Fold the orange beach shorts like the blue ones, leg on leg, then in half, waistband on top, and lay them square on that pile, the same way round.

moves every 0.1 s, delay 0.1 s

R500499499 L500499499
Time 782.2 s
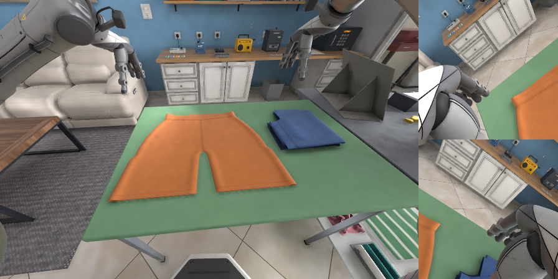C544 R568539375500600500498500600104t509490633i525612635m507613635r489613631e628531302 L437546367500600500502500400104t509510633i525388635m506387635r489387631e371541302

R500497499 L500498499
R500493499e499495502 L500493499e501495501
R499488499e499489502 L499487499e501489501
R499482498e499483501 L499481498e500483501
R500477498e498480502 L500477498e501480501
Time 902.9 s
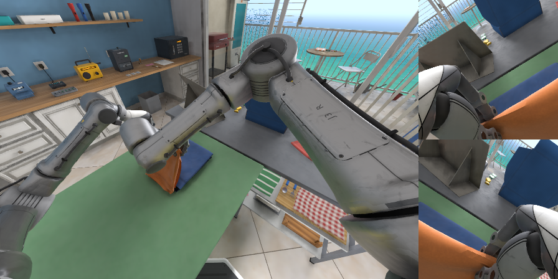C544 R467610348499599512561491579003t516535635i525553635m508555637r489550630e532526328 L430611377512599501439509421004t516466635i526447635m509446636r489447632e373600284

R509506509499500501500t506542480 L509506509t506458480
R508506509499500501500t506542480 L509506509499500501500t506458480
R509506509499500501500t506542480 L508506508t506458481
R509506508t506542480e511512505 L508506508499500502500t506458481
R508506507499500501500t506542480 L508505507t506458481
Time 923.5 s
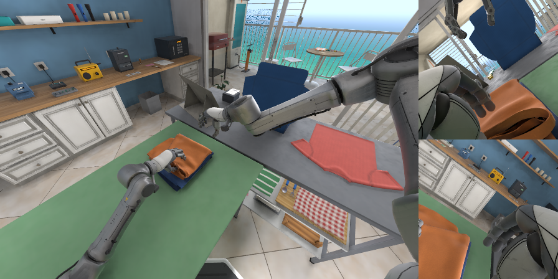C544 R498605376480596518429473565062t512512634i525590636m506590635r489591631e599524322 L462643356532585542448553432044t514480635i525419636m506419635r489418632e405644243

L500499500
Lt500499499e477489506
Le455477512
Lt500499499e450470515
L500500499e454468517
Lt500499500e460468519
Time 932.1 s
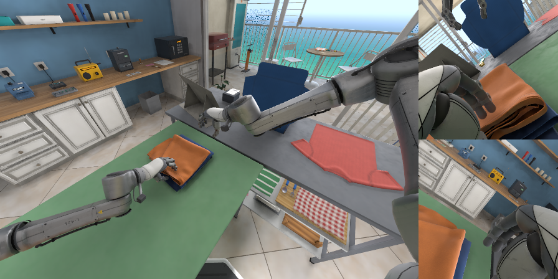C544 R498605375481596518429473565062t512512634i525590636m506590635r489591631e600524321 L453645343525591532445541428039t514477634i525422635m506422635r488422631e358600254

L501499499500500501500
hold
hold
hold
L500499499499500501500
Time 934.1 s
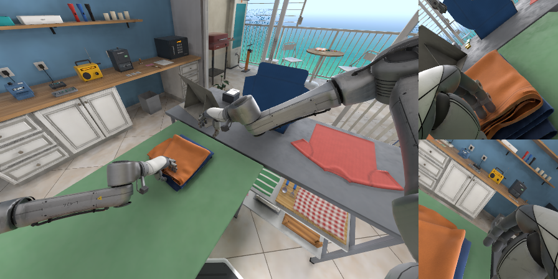C544 R498605375481596518429473565062t512512634i525590636m506590635r489591631e600524321 L452646342512598516441520422039t514477634i525422635m506422635r488422631e357588268

L499500497496501503500e501488512
L498500496496500504500
L497499494495500504500
L494500490495500503500m500501500
L491500487495500503500
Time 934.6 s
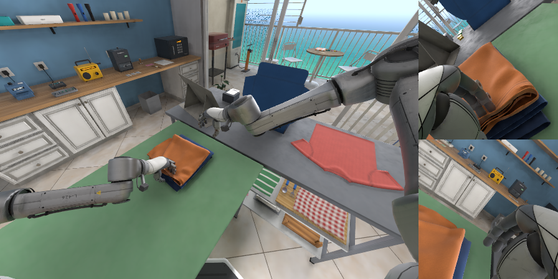C544 R498605375481596518429473565062t512512634i525590636m506590635r489591631e600524321 L450647340506599508439510421039t514477634i525422635m506421635r488422631e357582272

L491500486496500504500
L491499486497500503500
L490498486497500502500m500501500
L490497485497500502500
L491496487
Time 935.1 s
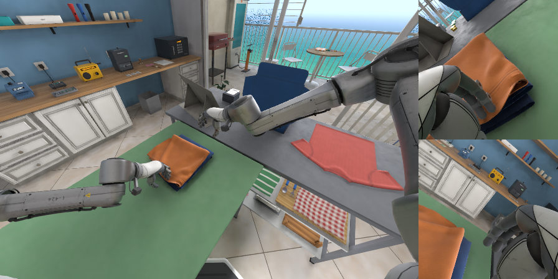C544 R498605375480596518429473565062t512512634i525590636m506590635r489591631e600524321 L444647333501600502439502421039t514477634i525422635m506422635r488422631e354577269

L491494489499500501500
L491492491
L490490493
L490487495
L490485496
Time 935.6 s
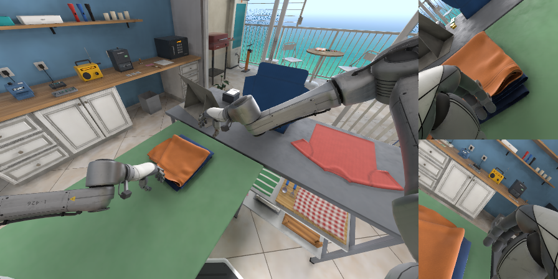C544 R498605375480596518429473565062t512512634i525590636m506590635r489591631e600524322 L439643328500600500439500421038t514477634i525422635m506423635r488422631e350570264

L490484497
L489483498
L489483499
L489483499500499500500
L489484498
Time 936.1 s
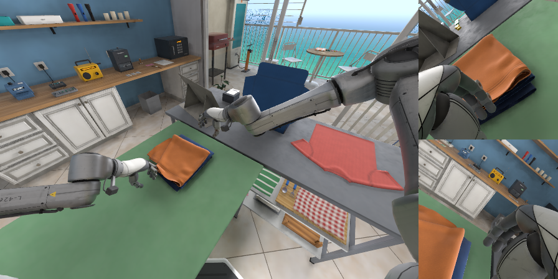C544 R498605376481596518429473565062t512512634i525590636m506590635r489591631e600524322 L433635327500600500439500420038t514477634i525422635m506423635r488422631e348559259

L489484498
L489485499
L489487499500499500500e500479494
L489488498e502475496
L489487499500499500500e502473496
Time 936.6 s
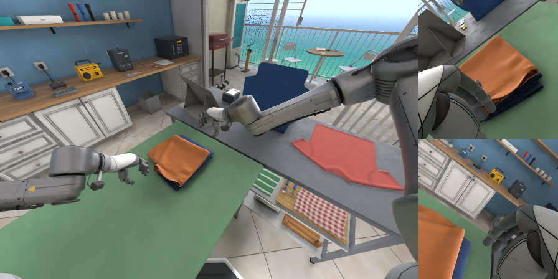C544 R498605376481596518429473565062t512512634i525590636m506590635r489591631e600524322 L426627327500600501441501420038t514477634i525422635m506423635r488422631e347547254

L490487499500499500500e503474497
L490488499e504477498
L490488499499499500500e502483494
L489488500e502486494
L490489499500499501500e501489493
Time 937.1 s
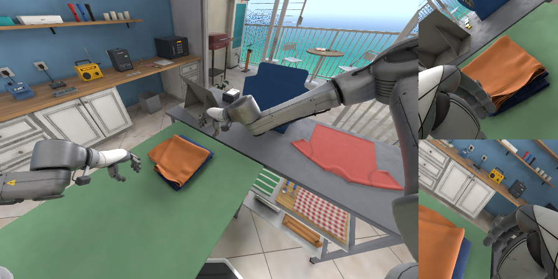C544 R498605376481596518429473565062t512512634i525590636m506590635r489591631e600524322 L420621327501600500442500419038t514477634i525422635m506423635r488422631e348534251

L490489500
L490490500500499500500
L491490500500499500500
L491490500500499500500
L491490501500499500500
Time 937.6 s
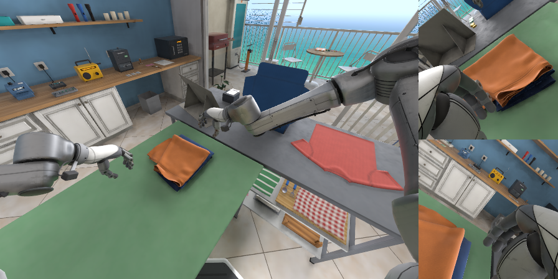C544 R498605376481596518429473565062t512512634i525590636m506590635r489591631e600524322 L415616327500600500443500418038t514477634i525422635m506423635r488422631e348529245

L491490501
L492491501500499501500
L492492501
L492492501500499500500
L493492501
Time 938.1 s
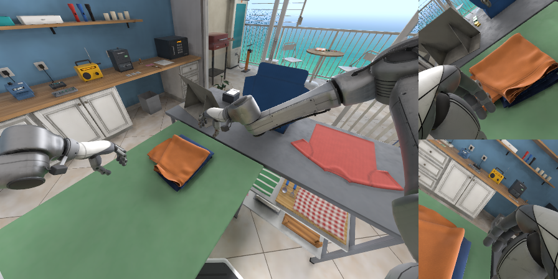C544 R498605376481596518429473565062t512512634i525590636m506590635r489591631e600524322 L409612329500600500444500417038t514477634i525422635m506423635r488422631e349526241

L493493500
L494493500
L494493501500499501500
L495494501
L496495501
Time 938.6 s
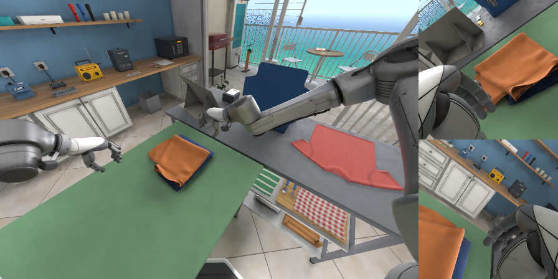C544 R498605376481596518429473565062t512512634i525590636m506590635r489591631e600524322 L405608329500600500445500416038t514477634i525422635m506423635r488422631e349525238

L498497500
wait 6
L502499499
hold
hold
hold
R494500499499500499500t499497500i500503500m500503500r500503500
